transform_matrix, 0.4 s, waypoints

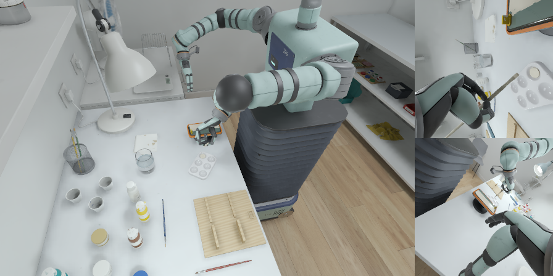R 416 -247 126, 0 0 -100, -1 100 0, 81, tips 13 -16 101, 18 94 102, 3 95 103. L 418 163 117, 13 69 -71, -98 18 0, 0, tips 15 -30 90, 16 -44 91, 5 -38 54. Base. Camera 546 694 756, -17 -66 -73, -98 21 4
right matrix: -1.000 -0.006 0.000 0.416 -0.006 1.000 0.002 -0.247 0.000 0.002 -1.000 0.126; gripper: 0.081; thumb: 0.013 -0.016 0.101; index: 0.018 0.094 0.102; middle: 0.003 0.095 0.103
left matrix: -0.126 -0.984 0.129 0.418 -0.703 0.181 0.688 0.163 -0.700 -0.004 -0.714 0.117; gripper: 0.000; thumb: 0.015 -0.030 0.090; index: 0.016 -0.044 0.091; middle: 0.005 -0.038 0.054
base: 0.000 0.000 0.000

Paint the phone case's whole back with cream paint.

right matrix: -1.000 -0.006 0.001 0.416 -0.006 1.000 0.002 -0.247 -0.001 0.002 -1.000 0.126; index: 0.018 0.095 0.102
left matrix: -0.025 -1.000 0.017 0.347 -0.796 0.031 0.605 0.115 -0.605 0.001 -0.796 0.150; thumb: 0.016 -0.033 0.089; index: 0.017 -0.041 0.089
